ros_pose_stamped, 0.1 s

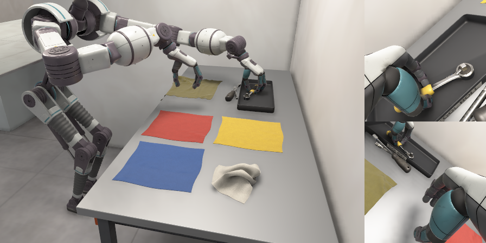R 736 -155 980, -1 0 -100, 99 12 -1, 59, tips 21 18 153, 29 98 155, 6 99 154. L 1038 101 883, 1 -1 -100, -97 24 -1, 17, tips 22 -42 151, 29 -78 153, 6 -81 154. Base. Camera 1040 -1446 1435, -22 87 -44, 97 24 0
right_pose: {position: {x: 0.7356, y: -0.1548, z: 0.9796}, orientation: {x: -0.664, y: -0.748, z: 0.001, w: 0.004}}
right_gripper: {position: 0.0594}
right_thumb: {thumb_x: 0.0215, thumb_y: 0.0184, thumb_z: 0.1530}
right_index: {index_x: 0.0294, index_y: 0.0978, index_z: 0.1546}
right_middle: {middle_x: 0.0061, middle_y: 0.0985, middle_z: 0.1542}
left_pose: {position: {x: 1.0382, y: 0.1012, z: 0.8830}, orientation: {x: 0.615, y: -0.789, z: 0.006, w: 0.000}}
left_gripper: {position: 0.0174}
left_thumb: {thumb_x: 0.0221, thumb_y: -0.0419, thumb_z: 0.1512}
left_index: {index_x: 0.0289, index_y: -0.0783, index_z: 0.1532}
left_middle: {middle_x: 0.0062, middle_y: -0.0809, middle_z: 0.1537}
base: {forward: 0.0000, left: 0.0000, turn_left: 0.000}

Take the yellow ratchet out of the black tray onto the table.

right_pose: {position: {x: 0.7358, y: -0.1548, z: 0.9794}, orientation: {x: -0.664, y: -0.748, z: 0.001, w: 0.004}}
right_gripper: {position: 0.0596}
right_thumb: {thumb_x: 0.0213, thumb_y: 0.0182, thumb_z: 0.1531}
right_index: {index_x: 0.0294, index_y: 0.0980, index_z: 0.1546}
right_middle: {middle_x: 0.0060, middle_y: 0.0989, middle_z: 0.1545}
left_pose: {position: {x: 1.0367, y: 0.1011, z: 0.8895}, orientation: {x: 0.617, y: -0.787, z: 0.006, w: 0.001}}
left_gripper: {position: 0.0029}
left_thumb: {thumb_x: 0.0253, thumb_y: -0.0679, thumb_z: 0.1411}
left_index: {index_x: 0.0289, index_y: -0.0590, index_z: 0.1463}
left_middle: {middle_x: 0.0066, middle_y: -0.0709, middle_z: 0.1504}
base: {forward: 0.0000, left: 0.0001, turn_left: 0.000}
